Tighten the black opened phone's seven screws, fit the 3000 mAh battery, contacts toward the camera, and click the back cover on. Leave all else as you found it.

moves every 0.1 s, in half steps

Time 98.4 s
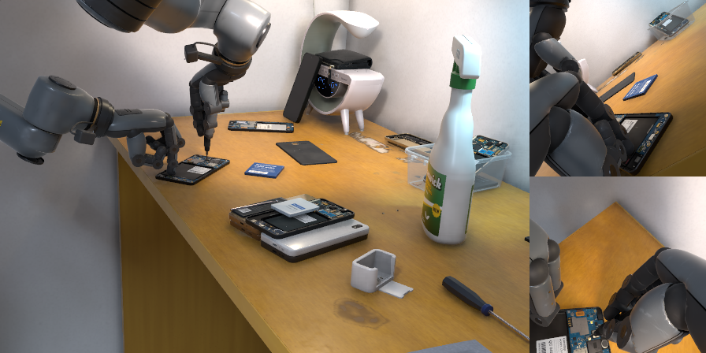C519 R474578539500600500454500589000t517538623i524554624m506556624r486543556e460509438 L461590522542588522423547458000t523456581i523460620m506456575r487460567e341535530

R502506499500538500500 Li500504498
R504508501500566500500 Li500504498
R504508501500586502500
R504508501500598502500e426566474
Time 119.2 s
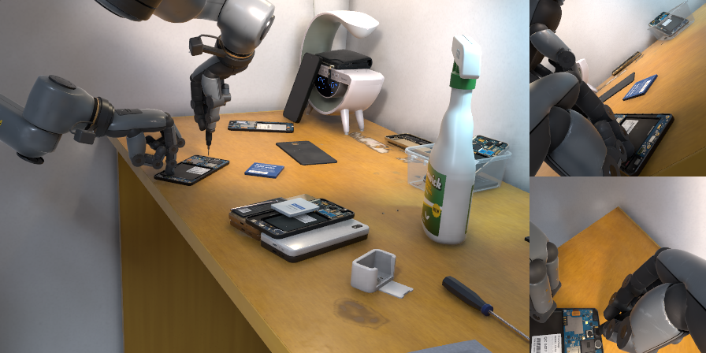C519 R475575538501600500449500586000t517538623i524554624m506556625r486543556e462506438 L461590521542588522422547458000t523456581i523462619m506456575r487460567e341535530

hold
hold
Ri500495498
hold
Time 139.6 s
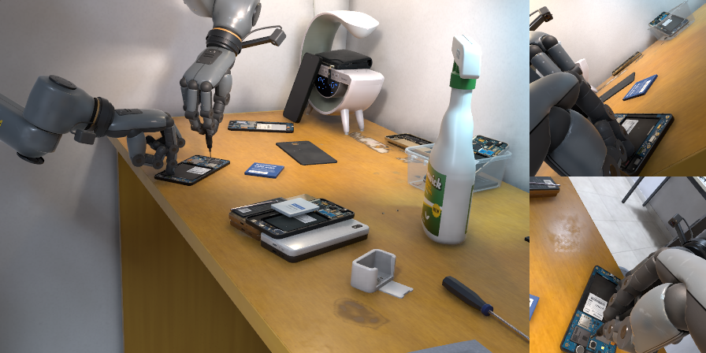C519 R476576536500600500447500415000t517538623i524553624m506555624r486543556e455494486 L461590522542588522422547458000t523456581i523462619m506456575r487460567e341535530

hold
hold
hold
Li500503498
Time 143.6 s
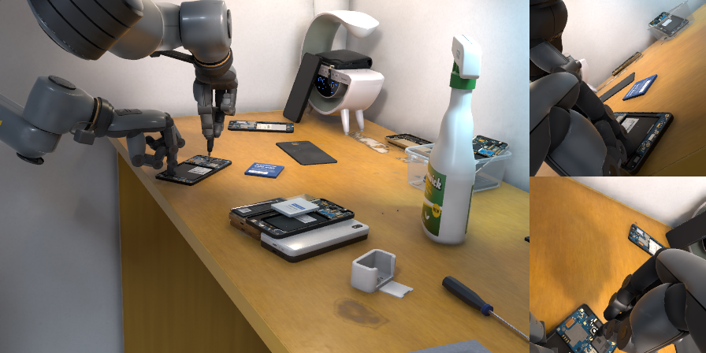C519 R476578538500600500524501597000t517538622i524553624m506555624r486543556e452516429 L461590521542588522422547458000t523456581i523459621m506456575r487460567e341535530

R504506501500610500500
R504506499500610498500
R502506499500580498500
R500506500500536498500
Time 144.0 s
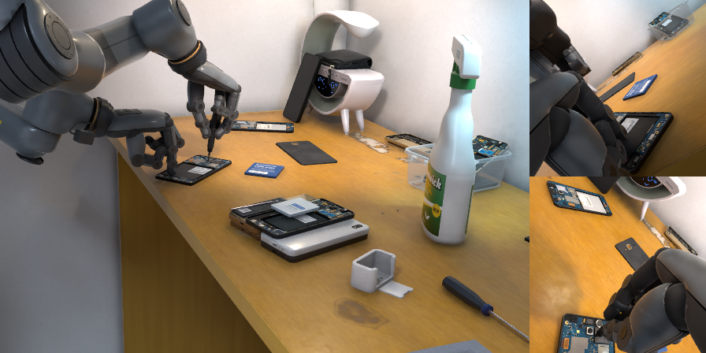C519 R476578538500600501578500563000t517538622i524553624m506555624r486543556e433530435 L461590521542588522422547458000t523456581i523459621m506456575r487460567e341535530

hold
hold
hold
Li500503498
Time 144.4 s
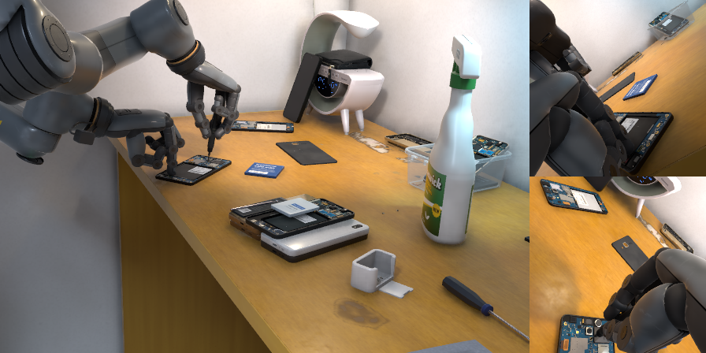C519 R476578538500600501579499562000t517538622i524553624m506555624r486543556e432530436 L461590521542588522422547458000t523456581i523459621m506456575r487460567e341535530

hold
hold
Li500504498
hold
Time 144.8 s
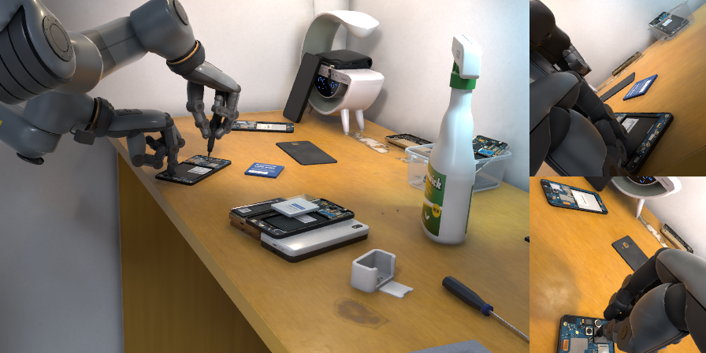C519 R476578538500600501579499562000t517538622i524553624m506555624r486543556e432530436 L461590522542588522422547458000t524456581i523459620m506456575r487460567e341535530

Li500505498
hold
R500496500
R500486500
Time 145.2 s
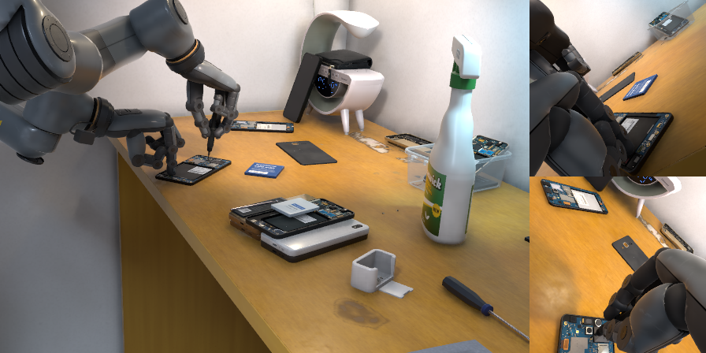C519 R476577538500600500579500562000t517538622i524553624m506555624r486543556e432530436 L461590522542588522422547458000t523456581i523460621m506456575r487460567e341535530

R502484500500484500500t501517494i500494498m500486492
R501490502500460500500t500514495i500496498m500488493
R501496502500432500500
R499500504500406500500t501517494i500495498m500487493 Li500504498
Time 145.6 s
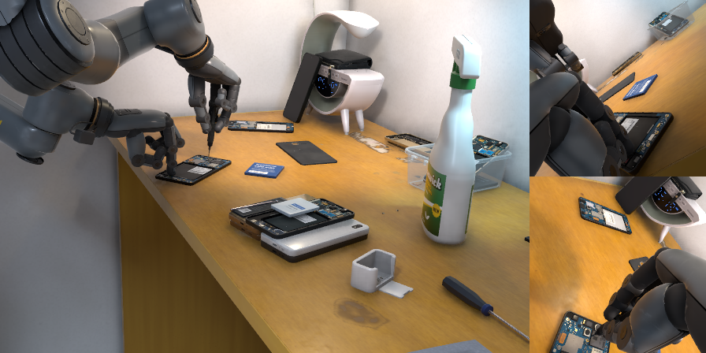C519 R476575538500600500551500586000t517538623i524554624m506555624r486543556e439526432 L461590521542588522422547458000t523456581i523460621m506456575r487460567e341535530

R500500502500394500500t501519492i500493497m500486492
R500498500500392500500t501522491i500492497m500484491 Li500503498
R500498500500394500500
R500500500500398502500e561440547
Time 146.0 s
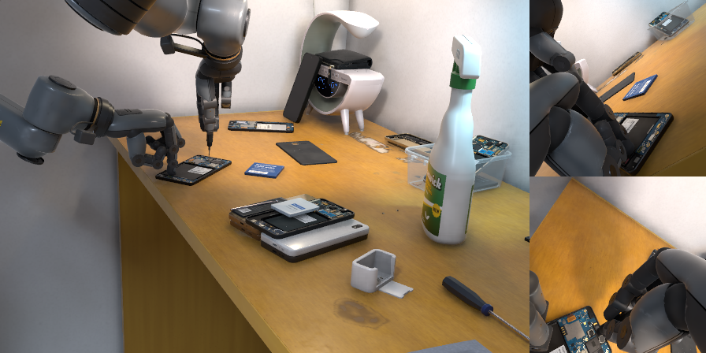C519 R475575538501600500476501597000t517538623i524553624m506555624r486543556e459509431 L461590522542588522422547458000t523456581i523460620m506456575r487460567e341535530

R498498500500418502500
R496496501501454502500
hold
Li500503498
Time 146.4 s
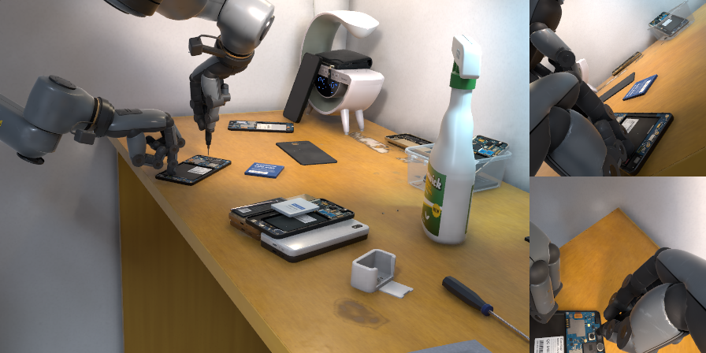C519 R475575538500600501449500586000t517538623i524553624m506555624r486543556e463505437 L461590522542588522422547458000t524456581i523460620m506456575r487460567e341536530

Li500504498
hold
Li500505498
hold
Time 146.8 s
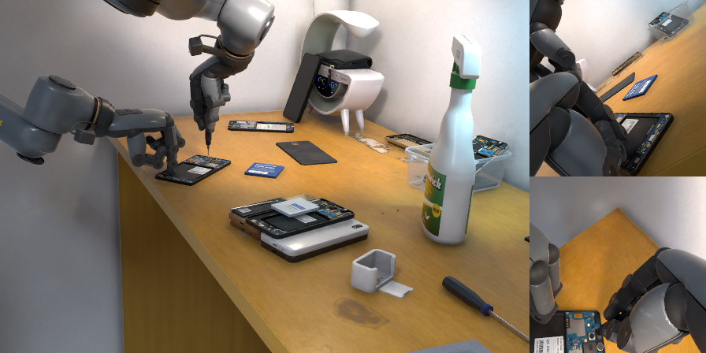C519 R475575538500600500449500586000t517538623i524553624m506555624r486543556e463505437 L461590522542588522422547458000t524456581i523460620m506456575r487460567e341536530

hold
hold
hold
hold
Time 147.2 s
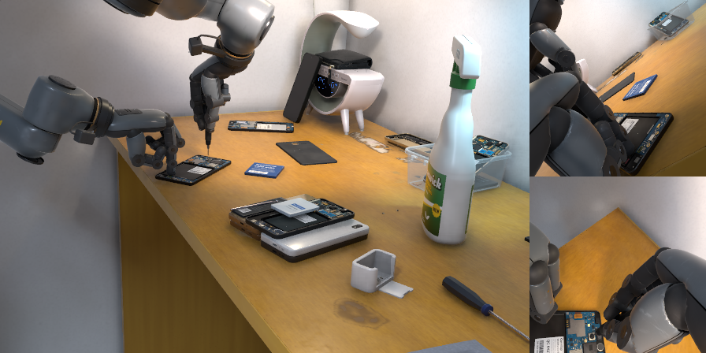C519 R475575538500600500449500586000t517538623i524553624m506555624r486543556e463505437 L461590521542588522422547458000t523456581i523460620m506456575r487460567e341536530

Li500504498
hold
R502502500498472500500 Li500503498
R500502498498428500500
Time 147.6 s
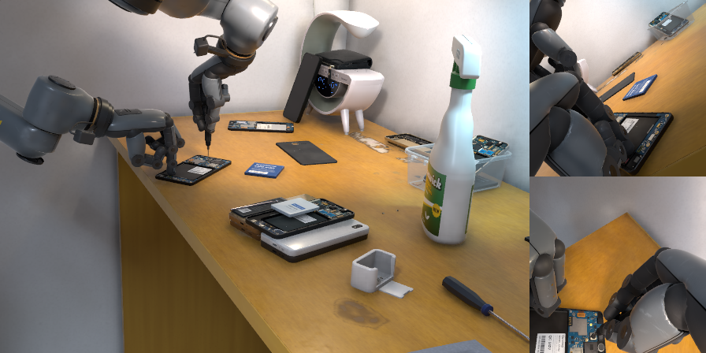C519 R475575537500600500443500582000t517538623i524553624m506555624r486543556e463505439 L461590521542588522422547458000t523456581i523460621m506456575r487460567e341536530

R500502500500398500500
R498502500500390500500
R499500498500388500500
R501500496498388500500
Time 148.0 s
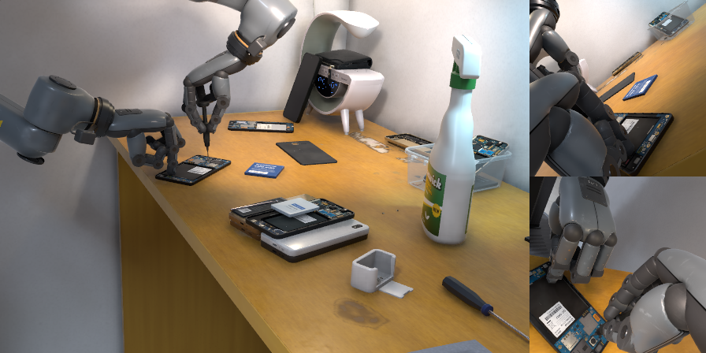C519 R474575537500600501400500508000t517538623i524553624m506555624r486543556e464501461 L461590522542588522422547458000t523456581i523460620m506456575r487460567e341536530

R503502497498388500500
R505502497498388500500 Li500504498
R507502498499388498500
R509502498499388498500e474480556
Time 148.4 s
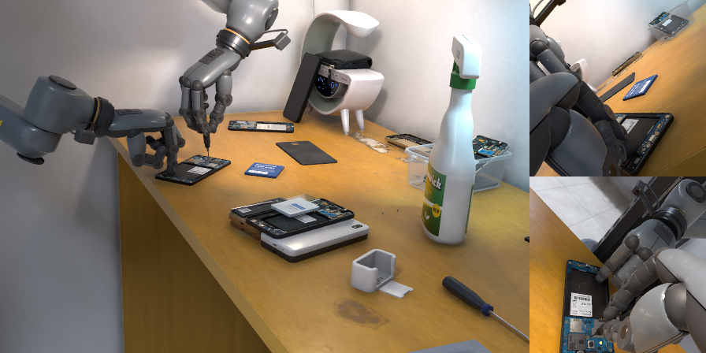C519 R475576536499600501426500433000t517538623i524553624m506555624r486543556e457496481 L461590522542588522422547458000t523456581i523460620m506456575r487460567e341536530

R507500498497416497500e486486532
R504500499499460498500
Li500504498
R502502499498500500500
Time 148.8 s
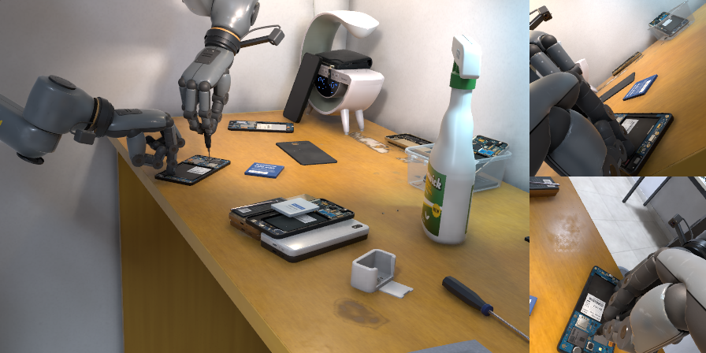C519 R476576536500600500447500415000t517538623i524553624m506555624r486543556e456495484 L461590522542588522422547458000t523456581i523461620m506456575r487460567e341535530

Li500504498
hold
hold
hold
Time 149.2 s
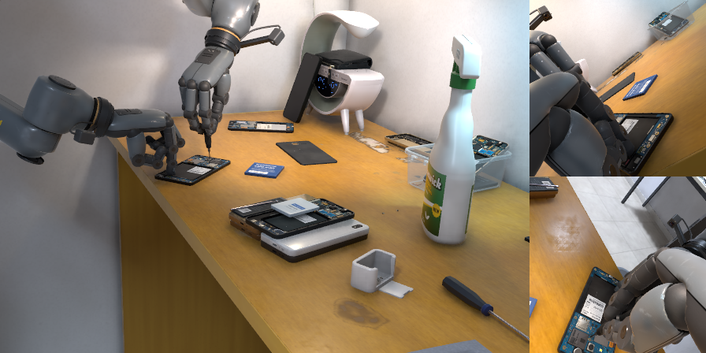C519 R476576536500600500447500415000t517538623i524553624m506555624r486543556e456495485 L461590522542588522422547458000t523456581i523461620m506456575r487460567e341535530

hold
hold
hold
hold
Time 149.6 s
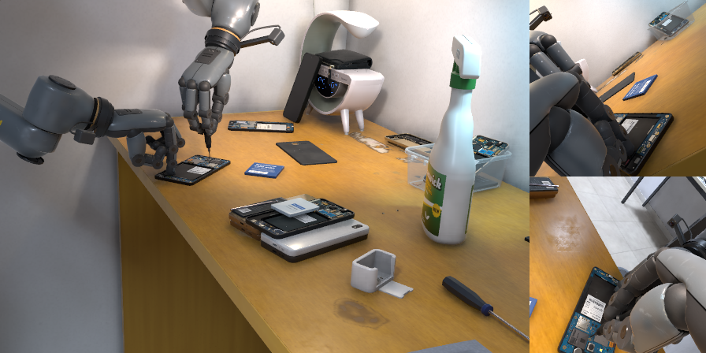C519 R476576536500600500447500415000t517538623i524553624m506555624r486543556e456495485 L461590522542588522422547458000t523456581i523461620m506456575r487460567e341535530

hold
hold
R501504502
R499508504
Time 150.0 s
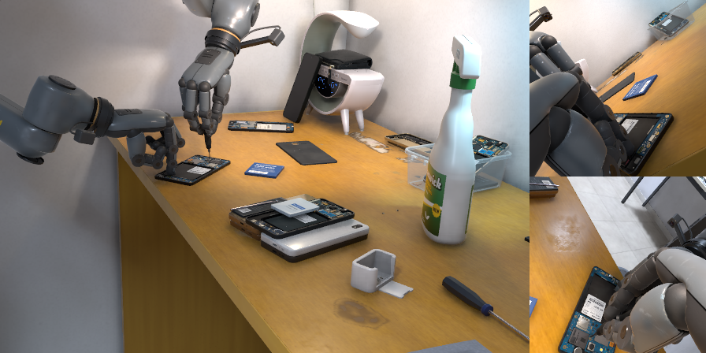C519 R476576536500600500447500415000t517538623i524553624m506555624r486543556e455495485 L461590521542588522422547458000t523456581i523461620m506456575r487460567e341535530

R497508503
R498508500
R500508500
R500508500
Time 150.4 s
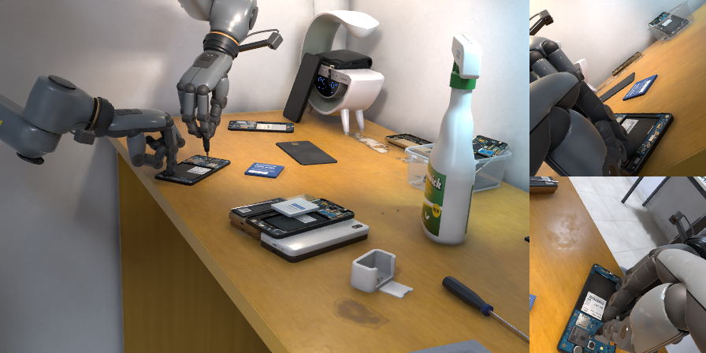C519 R475578536500600499447500415000t517538623i524553624m506555624r486543556e454495486 L461590521542588522422547458000t523456581i523461620m506456575r487460567e341535530

hold
hold
hold
hold
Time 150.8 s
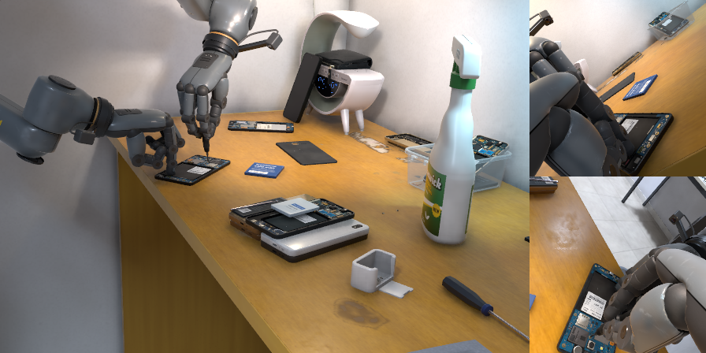C519 R475578536500600500447500415000t517538623i524553624m506555624r486543556e454495486 L461590521542588522422547458000t523456581i523461620m506456575r487460567e341535530

Li500503498
hold
hold
hold
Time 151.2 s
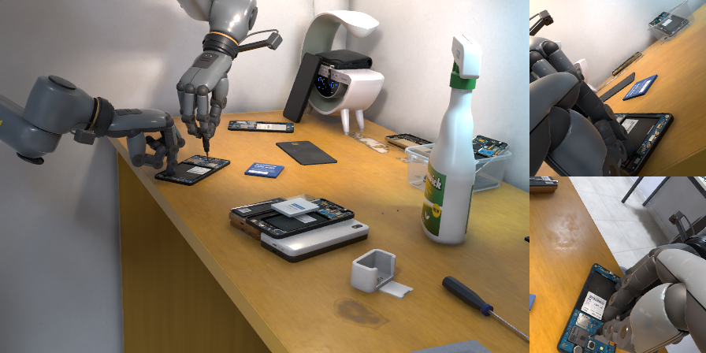C519 R475578536500600500447500415000t517538623i524553624m506555624r486543556e454495486 L461590522542588522422547458000t523456581i523461620m506456575r487460567e341535530

Li500504498
hold
hold
R502504500502520500500 Li500504498
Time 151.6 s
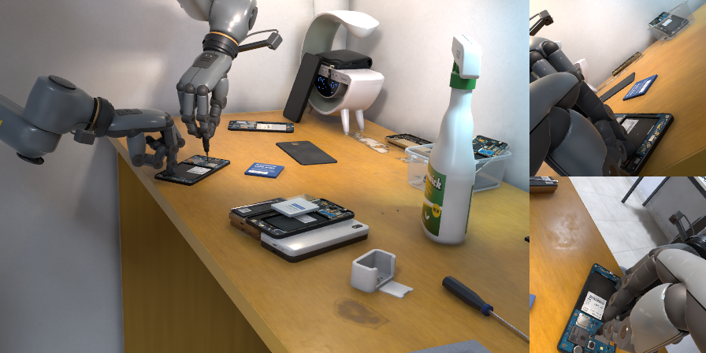C519 R475578536500600500446500416000t517538623i524553624m506555624r486543556e454495486 L461590522542588522422547458000t523456581i523461620m506456575r487460567e341535530

R500506502502550500500
R500508502500578500500 Li500505498
R500508502500598502500
R501508502501608502500e535518430
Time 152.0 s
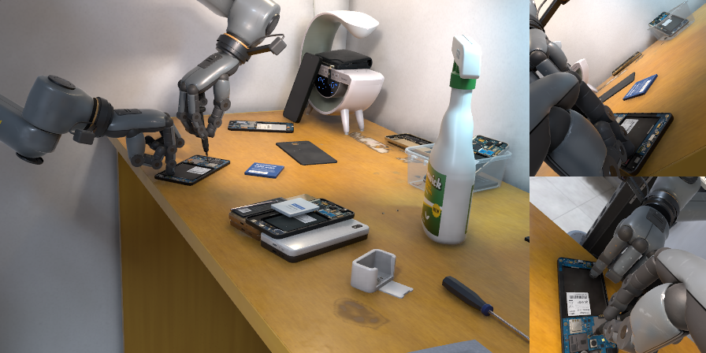C519 R474578537501600500408501461000t517538623i524553624m506555624r486543556e457497481 L461590521542588522422547458000t523457581i523460620m506456575r487460567e341535530

R503508503501610502500e537522406
R503508503501610502500e530528392 Li500504497
R503508503501612502500i500493498e520530383
R506508501501612502500 Li500503498
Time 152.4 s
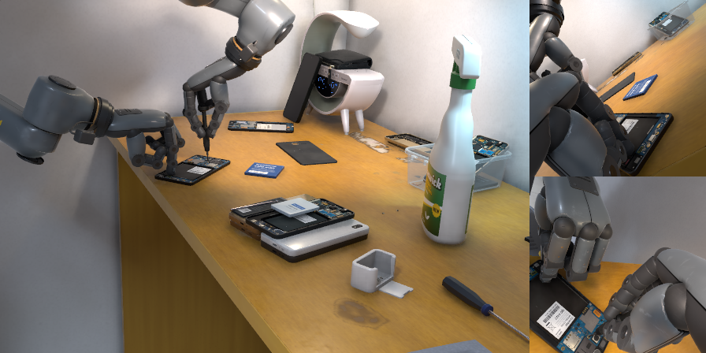C519 R474578538501600500408501540000t517538623i524553624m506556624r486543556e463502459 L461590522542588522422547458000t523456581i523460620m506456575r487460567e341535530

R506508501501610502500
R506508499501608502500 Li500503498
R506510499501608502500 Li500504498
R506510501501604502500e459544422
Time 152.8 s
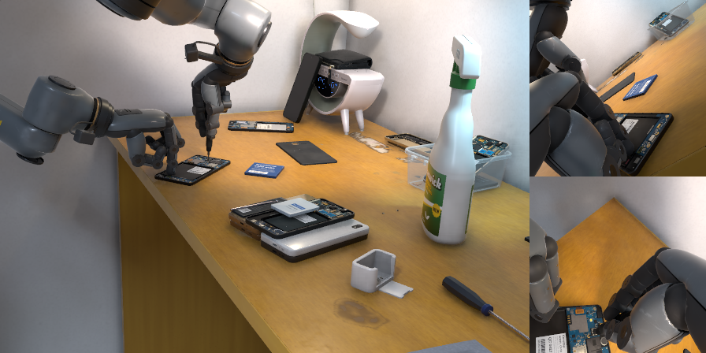C519 R475578538500600499455501589000t517538623i524553624m506555624r486543556e462506438 L461590521542588522422547458000t524456581i523460620m506456575r487460567e341535530

R504508501502602500500e438564442
R504508499502602500500e421574463 Li500504498
R504508499502606500500 Li500505498
R504508499500610500500
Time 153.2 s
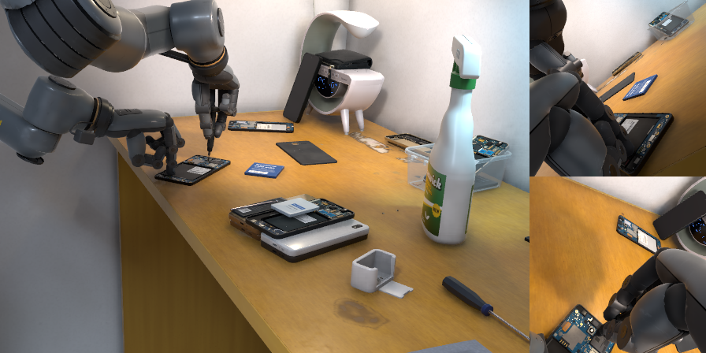C519 R476578538499600500537500593000t517538623i524553624m506556624r486543556e447520430 L461590521542588522422547458000t523456581i523461620m506456575r487460567e341535530

R505508497500612500500
R505508497500592498500 Li500504497
R504508499499548498500 Li500504497
Li500504498
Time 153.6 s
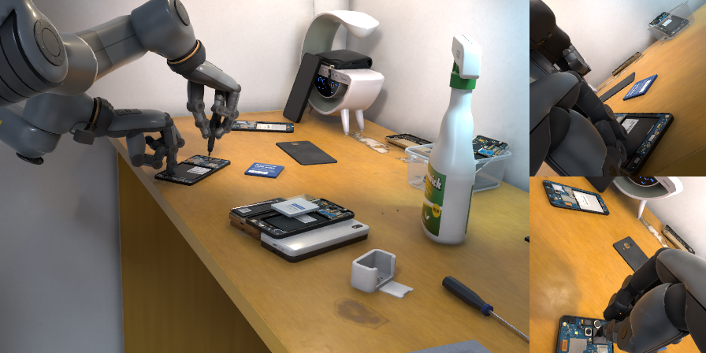C519 R476578538500600500578500562000t517538623i524553624m506556624r486543556e430531437 L461590522542588522422547458000t523456581i523461620m506456575r487460567e341535530

hold
R500506498500502500500
hold
R502508499 Li500503498
